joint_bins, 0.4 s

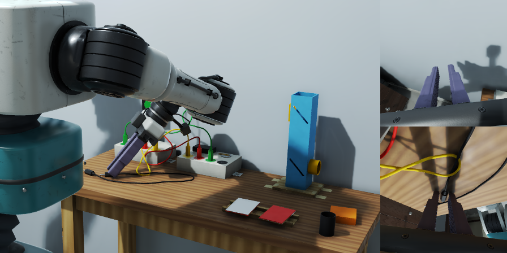R joints 68 9 -79 55 -72 82 89, 458 50 18, -41 49 -77, -77 -64 0, 20. L joints 110 55 -90 112 -122 90 -105, 587 317 327, 71 29 -65, 37 -93 -1, 20. Torso joints 305. Base. Camera -644 -724 493, 86 44 -26, 46 -89 2

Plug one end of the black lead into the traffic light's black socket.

128 128 128 128 128 128 128 0 128 128 128 128 128 128 128 39 128 128 128 128
